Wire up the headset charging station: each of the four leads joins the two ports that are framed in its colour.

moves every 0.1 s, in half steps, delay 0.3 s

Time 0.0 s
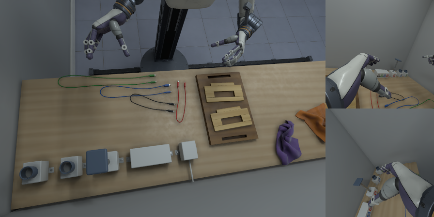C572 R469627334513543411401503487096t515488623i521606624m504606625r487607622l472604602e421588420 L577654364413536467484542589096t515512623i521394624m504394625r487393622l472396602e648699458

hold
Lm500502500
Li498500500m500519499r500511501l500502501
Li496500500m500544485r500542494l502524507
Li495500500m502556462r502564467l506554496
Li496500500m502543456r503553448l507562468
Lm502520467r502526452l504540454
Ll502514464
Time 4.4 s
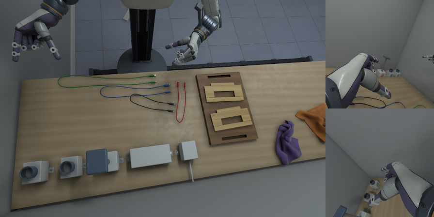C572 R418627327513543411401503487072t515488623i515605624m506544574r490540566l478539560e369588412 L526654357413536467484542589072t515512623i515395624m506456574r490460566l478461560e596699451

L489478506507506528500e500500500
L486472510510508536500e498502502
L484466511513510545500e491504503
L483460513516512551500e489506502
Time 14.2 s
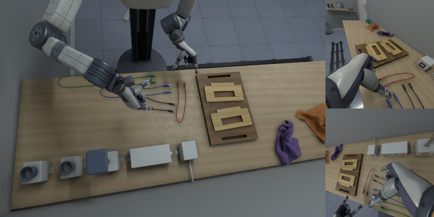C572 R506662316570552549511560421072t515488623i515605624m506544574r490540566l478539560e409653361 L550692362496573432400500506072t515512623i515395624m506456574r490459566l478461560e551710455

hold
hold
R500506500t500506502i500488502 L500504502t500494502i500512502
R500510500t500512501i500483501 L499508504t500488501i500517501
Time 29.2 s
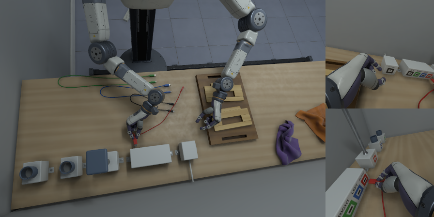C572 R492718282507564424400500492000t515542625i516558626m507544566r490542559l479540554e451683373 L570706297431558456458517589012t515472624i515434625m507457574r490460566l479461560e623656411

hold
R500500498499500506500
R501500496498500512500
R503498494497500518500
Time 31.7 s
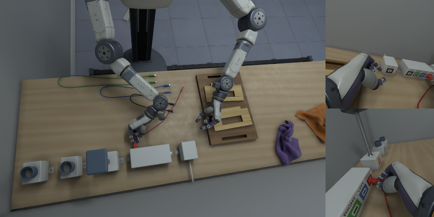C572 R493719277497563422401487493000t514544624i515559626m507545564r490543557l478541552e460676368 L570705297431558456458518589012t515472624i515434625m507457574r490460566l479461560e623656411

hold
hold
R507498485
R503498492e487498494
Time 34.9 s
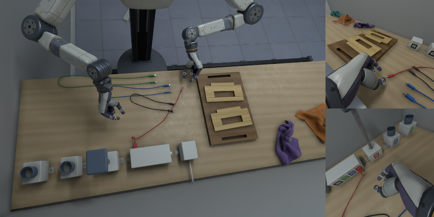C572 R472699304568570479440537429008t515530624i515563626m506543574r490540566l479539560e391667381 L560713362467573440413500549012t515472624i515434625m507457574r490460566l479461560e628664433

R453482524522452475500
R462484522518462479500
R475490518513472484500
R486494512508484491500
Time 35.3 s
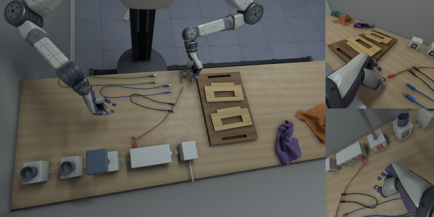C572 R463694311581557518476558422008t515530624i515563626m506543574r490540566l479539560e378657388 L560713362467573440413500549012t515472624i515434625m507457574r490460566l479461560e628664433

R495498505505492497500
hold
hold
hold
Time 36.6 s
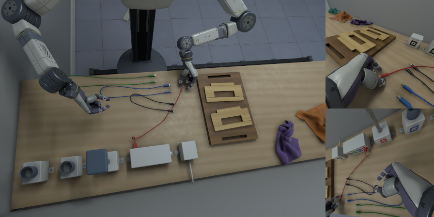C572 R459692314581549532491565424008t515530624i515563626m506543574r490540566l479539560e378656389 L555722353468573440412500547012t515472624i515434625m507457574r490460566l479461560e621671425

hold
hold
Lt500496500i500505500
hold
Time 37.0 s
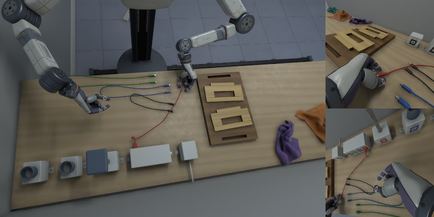C572 R459692315581549532491565424008t515530624i515563626m506543574r490540566l479539560e378656389 L555723352468573440412500547012t515472624i515434625m507457574r490460566l479461560e621672424

Li500505500
Lt499497500i500505500
Lt499497500i500505500
Li501506500
Lt500496500i501506500
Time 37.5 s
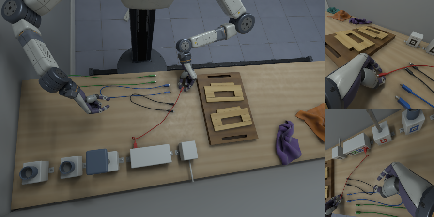C572 R459692315581549532491565424008t515530624i515563626m506543574r490540566l479539560e378656389 L555723352468573440412500547006t516468624i515438626m507457574r490460566l479461560e621672425

Lt499496500i501506500
Lt499496500i500506499
Lt499497499
Lt500491497i502510496m500500498r500500498l500500498
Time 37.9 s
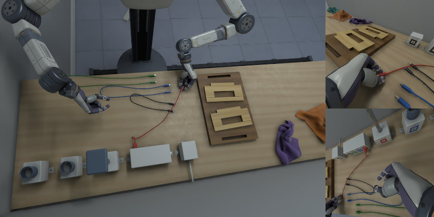C572 R459692315581549532491565424008t515530624i515563626m506543574r490540566l479539560e378656389 L555723352468573440412500547000t516466624i516444626m507457574r490460566l479461560e621672425

Lt501484494i503516493m500500497r500500497l501500497
Lt500487495i502511495m500500497
Lt500492498i501506498m500500497r500500497l501499497
L500492500t500493498m500500497r500500497
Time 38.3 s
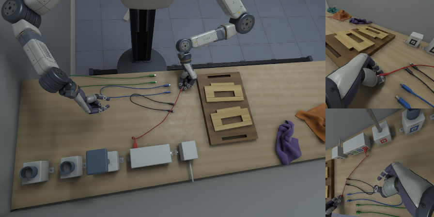C572 R459692315581549532491565424008t515530624i515563626m506543574r490540566l479539560e378656389 L555723352468573440412500547000t516465624i517447625m507457572r490460565l478461558e621672425

L500480500m500500497l501500498
L491458494496504499500t500494498i501508497m500500497r500500497l500500498
L474438487490512496500
L449434477481524491500m500500497r500499497l500499498e491494472
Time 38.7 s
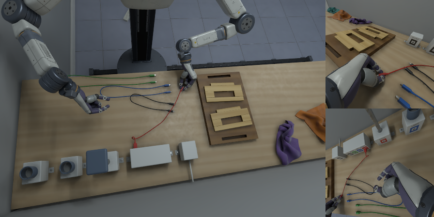C572 R459692315581549532491565424008t515530624i515563626m506543574r490540566l479539560e378656389 L555722352468573440412500547000t516464624i516446626m507457569r490460561l479460555e621671424

L427446465474534487500e480502462
L414464459470540485500e473510457
L410476456469544482500t501492498m500499498r500499499l500499499e472512461
L410480458467544482500t501491497i501508497r500499499e472508461
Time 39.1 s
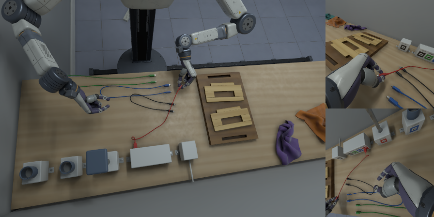C572 R459692315581549532491565424008t515530624i515563626m506543574r490540566l479539560e378656389 L548712349465570438417507555000t515465624i516446625m507457566r490459559l479460553e621670422

L414482459466544484500t501489496i502510496l500499499e474504461
L414480459466544484500t501487496i502512495m500499499r500499499e475500459
L416480459468544484500t501486495i502514494e475496459
L414480457469546482500t502485495i503515494r499499499l500500499e473494457
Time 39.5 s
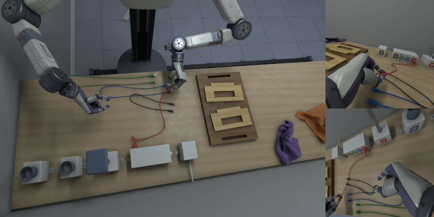C572 R459692314581549532491565424008t515530624i515563626m506543574r490540566l479539560e378656389 L531707341454561435437529572000t516465624i516446625m507456564r490458557l478459552e616672414

L416482457469544482500t502484494i503516493e471492454
R508500501 L414482457466544484500e466492451
R522500502 L412480456466544484500e460488448
R542502505 L412480454468544484500e457486446
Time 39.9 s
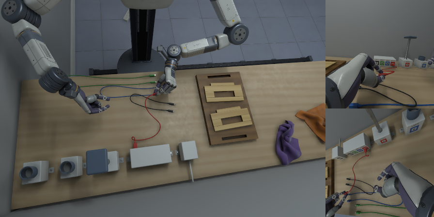C572 R459692315581549532491565424008t515530624i515563626m506543574r490540566l479539560e378656389 L514703333442554439464551578000t516464624i517447625m507455563r490457557l478458551e610672406

R557504508 L416480455470542485500e454484447
R559504508 L428482461476536488500
R548502506 L446486472482526489500
R528500503498500500500 L470492485491514494500
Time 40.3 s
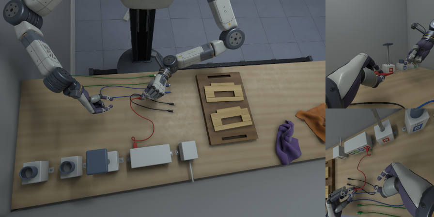C572 R464693315581549532491565424008t515530624i515563626m506543574r490540566l479539560e379657388 L497699325431548446492569572000t516464624i516447625m507455563r490457556l478458551e603670397

L487496494t502490497i502511496m500500499r500499499
Lt501494499i501507498
L500500500500500500500
Lm500500501
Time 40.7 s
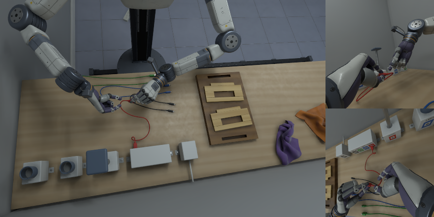C572 R472693316581549532491564424008t515530624i515563626m506543574r490540566l479539560e383659385 L487697320426547452507577564000t516464624i516447625m507455563r490457556l478458551e596668390

Lt501493498r500500501l501500501
R500502502
R507508505502500498500
R514516511503500494500
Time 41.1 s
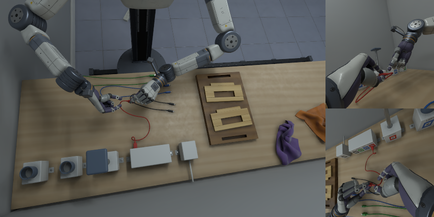C572 R472693316581549532491564424008t515530624i515563626m506543574r490540566l479539560e383659385 L487697320426547452507577564000t516465624i516446626m507455563r490457556l478458551e596668389

R526524517505502493500
R529526519503502492500
R528520515503502494500
R519512509
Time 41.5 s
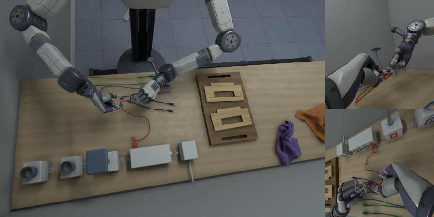C572 R474695317582547532492565425008t515530624i515563626m506543574r490540566l479539560e383660385 L487697320426547452507577564000t516465624i516446626m507455564r490457557l479458551e596668390

R511506504
hold
hold
hold
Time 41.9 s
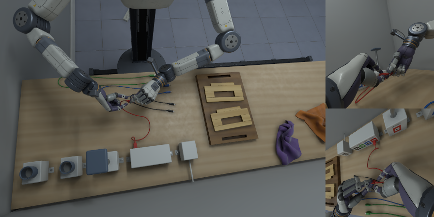C572 R479698320584544532493567426008t515530624i515563626m506543574r490540566l479539560e384663386 L487697320426547452507577564000t516465624i516446626m507455564r490457557l479458551e596668390

R502500500t500504500i501494500
hold
R504500503t500504500i501493500
Rt499504500i500493499
Rt500504500i500496500
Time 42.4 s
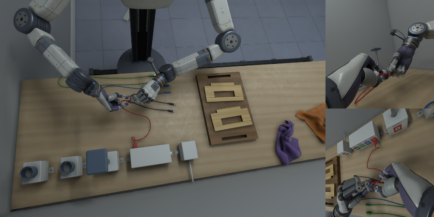C572 R479698320584544532493567426004t515533624i516559626m506543574r490540566l479539560e385664385 L487697320426547452507577564000t516465624i516446626m507455564r490457557l479458551e596668390

R500500500t500504500i500499499
Rt500504500
Rt500502499i501494498
Rt501506498i502490498m500500498r500500499l500501498
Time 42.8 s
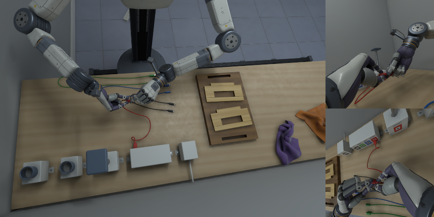C572 R479698320584544532493567426000t515536624i516556626m506543574r490540566l479539560e384664385 L488697320426547452507577564000t516465624i516446626m507455564r490457557l479458551e596668390

Rt501508497i502487497m500500497r500500497l500500497
Rt500505498i501491497m500500497l501500497
Ri501492498m500500497r500500497l501500497 Lt502491497i502509497
Rt500504499i501493498m500500497r500500497 Lr500500499
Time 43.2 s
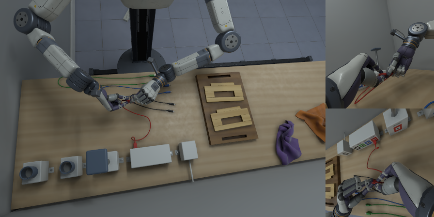C572 R479698320584544532493567426000t515538624i516555626m506543573r490540565l479539559e384664385 L488697320426547452507577564000t516464624i516446626m507455564r490457557l479458551e596668390

Ri501494498m500500497 L500500500t500496499i500504499
Rt500505499i501493498m500500497r499501498l500501499 L502498500t499501500i499500500r499500500
Ri501494498m500501498 L509494506t499504500i499498499r500500501
L518488511t500506500i500496499
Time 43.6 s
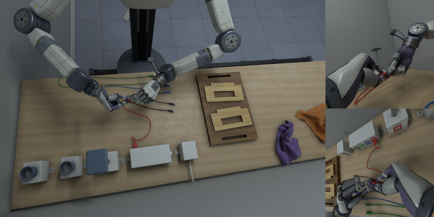C572 R479698320584544532493567426000t515537624i516554626m506543569r491540561l479539555e384664385 L488697320426547452507577564000t516464624i517445626m507455564r490457557l479458551e596668390

R497502495498504502500 L540482513504498503500t500510500i499488499m500502503r500500502l500501501
R492504488495512505500i501494498m500500501 L563480511507496505500t500507500m500500504r500503504l501503503e552476525
R483510479490526512500 L578488493517490507500t500502500i499493500m500501507r500503504l501502505e554472526
R475514469486540520500 L581502475525486510500m500500505r500501503l500501503e544484528
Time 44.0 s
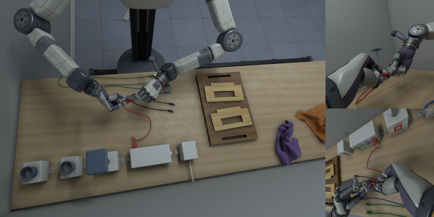C572 R479698320584544532493567426000t515537624i516553626m506544567r490541560l479540555e384664385 L491695322426547452507576564007t516470624i516441625m507455564r490457558l478459552e600667391

R470516462482548523500 L575512456528484513500m499500504r500500502l500500502e529506533
R470516460481552525500 L572522449530482513500r500500502l500500502e518522536
R474518463479552525500 L566524446530482513500t499500500m500500502r500500502e509526530
R474518461479554525500i501493498 L566524444530482513500m500500502r500500502e506520523
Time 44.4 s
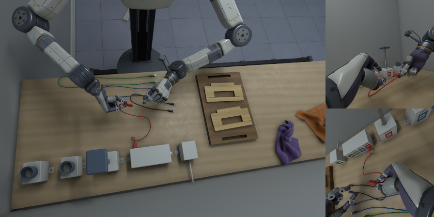C572 R476701315584553513474560425000t515537624i516553626m506544568r490541560l479540555e383663386 L504694319426549453499569573013t516473624i515434625m507456570r490459562l479461556e607663395

R474518461479554525500t500507498r500501500 L566522444530482513500r500500502l500500502e504512515
R476518461481554525500t501508498i502491497m500500499r500501499l500500499 L566522444530482513500m500500502r500500502e503504507
R478518462481554525500m500500498 L566526446530482513500e503494496
R479518460479554525500t501509497i502490496m500500497r500501498l500501498 L566524444530482513500e502484488
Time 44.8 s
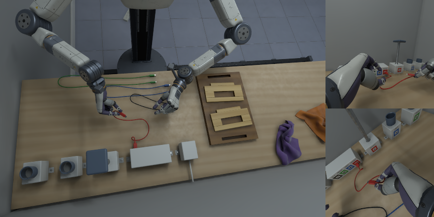C572 R470705305571566475437542434000t515537624i516553626m506544568r490541560l479540555e387667386 L518698308427551455483550585012t515472624i515434625m506456573r490459564l478461558e610668402

R479518458479554525500r500501498 L564522446531482511500e503474482
R477522457479554525500m500501498r500501498l500501498 L559522449529484511500e502466476
R478524454481554525500i501490497r500501498 L548516459523488508500
R479528448481554525500e592522461 L533512471515490507500
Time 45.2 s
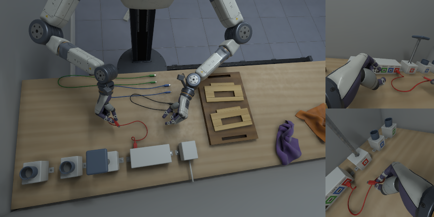C572 R465708298549570449415525453000t515537624i517553626m506544566r490542559l478541553e394672383 L529703299428553456470533590012t515472624i515434625m506456574r490459566l478461559e610667401

R487534437484546522500e594512459 L517506485
R493538426487534516500 L507504495504498501500
R499536435494518509500 L502500498
R502526454
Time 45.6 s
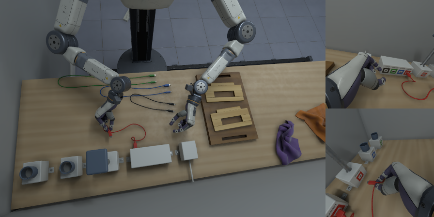C572 R459713286513567427401505486000t515537624i517552626m506545564r490543557l478541552e413678374 L538706292428555458462519591012t515472624i515434625m506456574r490459566l478461559e610661397

R502514476
Rt501507499i501493498
Rt501506499i501495498m500499501r500499501l501499501
Rm500499502r500499502l501499502
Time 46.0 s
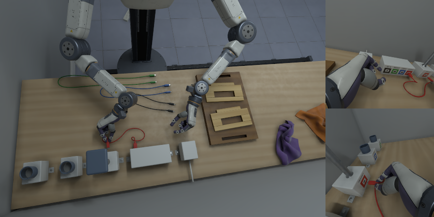C572 R459718276505566425400500494000t515536624i517552626m506545564r490543557l478541552e424679371 L538706292428556459462518591012t515472624i515434625m506456574r490459566l478461559e610660396

Rt501507498i501494498m500499503r500499503
Rt501509498i501493498l500500502
hold
hold
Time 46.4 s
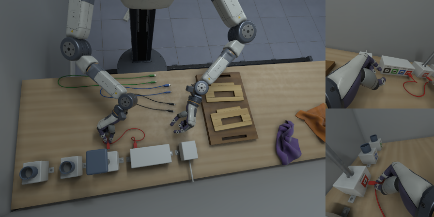C572 R459718276505566425400501494000t515535625i517551625m506544566r490542559l479540553e424679370 L538706292428556459462518591012t515472624i515434625m506456574r490459566l478461559e610660396

R498498498500502500500
R497498495500504500500
R497496493
R499498494
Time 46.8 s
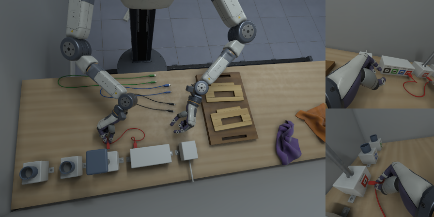C572 R459718276505566425400501494000t515536625i517552626m506544567r490542560l478541554e424679370 L538706292428556459462518591012t515472624i515434625m506456574r490459566l478461559e610660396

R501498492
R501500492
R502500490
R501500492
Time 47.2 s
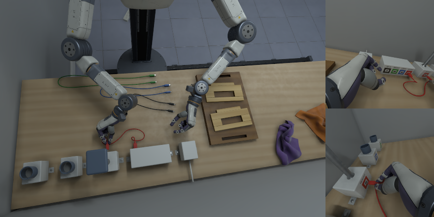C572 R459718275503566425400501496000t515536625i517552626m506544567r490542560l478541554e425678370 L538706292428556459462518591012t515472624i515434625m506456574r490459566l478461559e610660396

R501500492
R503502494
R503502492
hold
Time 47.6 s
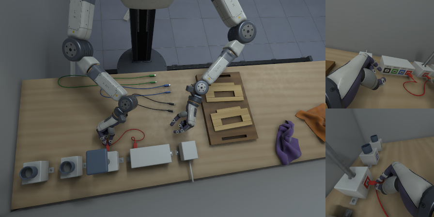C572 R459718274503566425400501496000t514536625i517552626m506544567r490542560l478541554e426678369 L538706292428556459462518591012t515472624i515434625m506456574r490459566l478461559e610660396

Rt501510497i501491497
Rt502511497
Ri502490497m500500499r500500499l501500499
Rt502512497i502489496m500500498r500501498l500500498
R503502494m500500497l500501498
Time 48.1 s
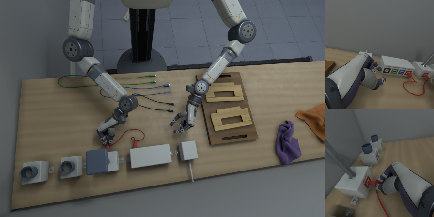C572 R459718273503566425400501496000t513536625i516552626m506544567r490542560l478541554e427678369 L538706292428556459462518591012t515472624i515434625m506456574r490459566l478461559e610660396

R506502491m500501498r500501498
R506502489t503514496i502489496m500501498l500501499
R508500487
R509500485
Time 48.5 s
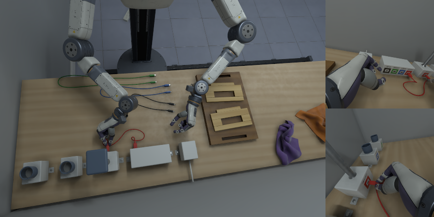C572 R459718273503566425400501496000t513536625i517551625m506544565r490542558l478541553e427678369 L538706292428556459462518591012t515472624i515434625m506456574r490459566l478461559e610660396

R509498481
R510498479
R510500479
hold
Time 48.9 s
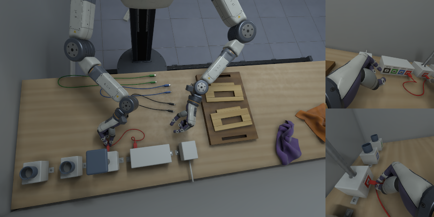C572 R460718273503566425400500496000t513536625i517551625m506545564r490543557l478542552e428678369 L538705292428556459462518591012t515472624i515434625m506456574r490459566l478461559e610660396

hold
hold
R506498479
R502498476
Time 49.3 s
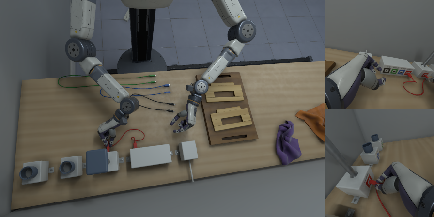C572 R460718272503566425400500497000t513536625i517551625m506545564r490543557l478542552e430677368 L538705292428556458462518591012t515472624i515434625m506456574r490459566l478461559e610660396

R502498474
R508498475
hold
hold
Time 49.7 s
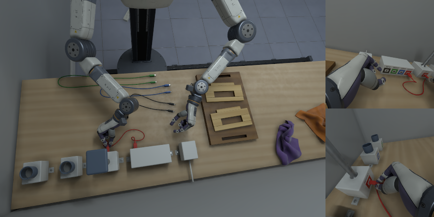C572 R459718272502566425400500497000t512537625i517552626m506545564r490543557l478542552e430677368 L538705292428556458462518591012t515472624i515434625m506456574r490459566l478461559e610660396

hold
R509500483
R506498491
R505498497
R504498501
R503498505e490498500
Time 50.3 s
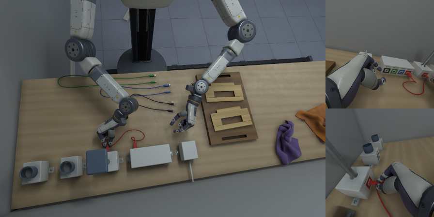C572 R459718271503566425400500497000t512537625i517552626m506545564r490543557l478542552e430677368 L538705292428556458462518591012t515472624i515434625m506456574r490459566l478461559e610660396

R503498507
hold
hold
hold
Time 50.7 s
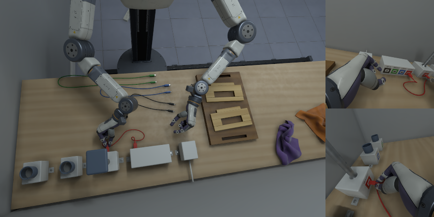C572 R459718272503566425400501496000t513537625i517552626m506545564r490543557l478542552e428678369 L538706292428556459462518591012t515472624i515434625m506456574r490459566l478461559e610660397

hold
Lt500504501i499494501
Lt500516503i499481503
Lt500530501i500469500
Lt500534498i500469497
Lt500526496i501478496
